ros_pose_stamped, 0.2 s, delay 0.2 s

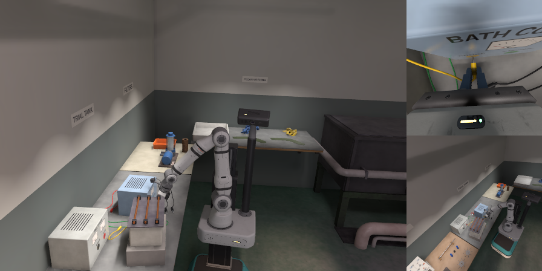R 137 -386 57, 1 -39 -92, -100 -4 1, 11. Base. Camera 1695 118 1048, -94 -14 -31, -16 99 4
pose: {position: {x: 0.1371, y: -0.3864, z: 0.0567}, orientation: {x: 0.709, y: -0.677, z: 0.141, w: 0.138}}
gripper: {position: 0.0111}
base: {forward: 0.0000, left: 0.0000, turn_left: 0.000}

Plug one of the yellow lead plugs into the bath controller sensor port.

pose: {position: {x: 0.1379, y: -0.3896, z: 0.0564}, orientation: {x: 0.709, y: -0.677, z: 0.141, w: 0.139}}
gripper: {position: 0.0001}
